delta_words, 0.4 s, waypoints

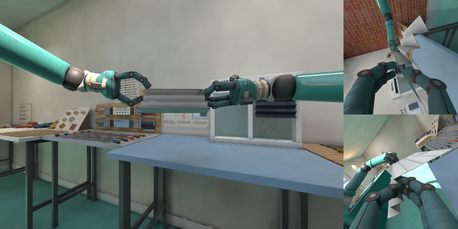R 95 -56 405, -99 9 11, 14 61 78, 0, tips 0 -1 142, 12 3 145, -12 1 144. L -86 -75 418, 99 16 -1, -15 94 29, 19, tips 0 18 145, 12 -17 146, -12 -18 146. Base. Head 0 0. Camera 982, 0 0 100, 100 0 0

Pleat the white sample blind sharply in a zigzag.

R right 0t500526481i500476486m500479488 L down 4 near 4 tipaway 34 cw 7 tipright 14 open 1t500501500i500500500m500500501 B500500500
